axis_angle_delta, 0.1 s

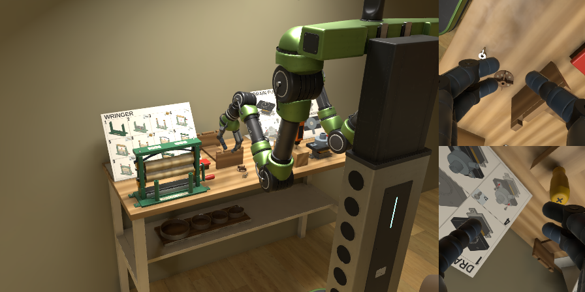R 604 -198 283, 37 2 -93, -74 61 -29, 60, tips 0 -39 145, 12 38 146, -12 38 147. L 500 217 148, 2 -5 -100, 84 54 -1, 26, tips 0 22 145, 12 -21 146, -12 -21 147. Base. Camera -866 990 840, 81 -43 -40, -46 -89 1

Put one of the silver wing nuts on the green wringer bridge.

right rotation: -0.98 -0.16 0.10 0.1; gripper: 6.1; thumb: 0.0 -0.1 0.0; index: 0.0 0.0 0.0; middle: 0.0 0.0 0.0
left position: -1.6 -4.4 -4.3; rotation: 0.13 0.19 -0.97 11.8; gripper: 2.6; thumb: 0.0 0.0 -0.1; index: 0.0 0.0 0.0; middle: 0.0 0.0 0.0
base: 0.0 0.0 0.0
